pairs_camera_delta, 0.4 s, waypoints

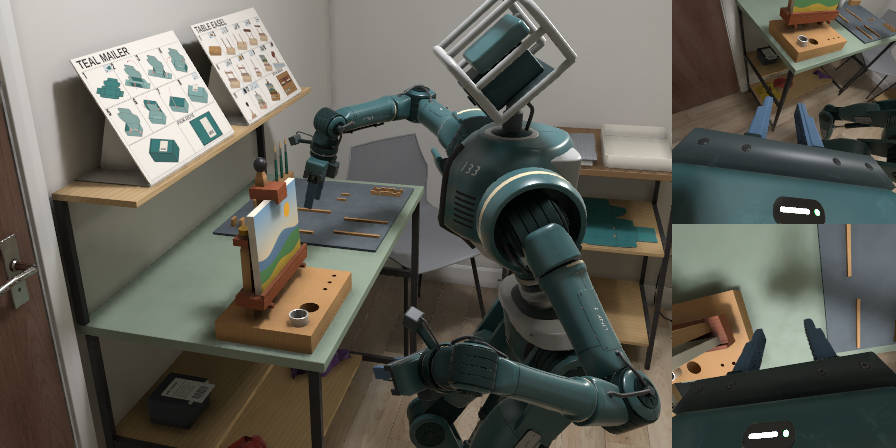R -59 -63 1813, -21 87 45, 28 -39 88, 54. L 88 232 1151, -47 17 87, 83 -23 50, 32. Base. Camera 835, -3 -92 -39

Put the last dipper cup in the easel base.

R: position x=-67 y=-17 z=+142 rotation rx=+1.1 ry=-4.8 rz=+9.8 | L: position x=+0 y=+0 z=+0 | base forward=+0 left=+0 turn_left=+0.0
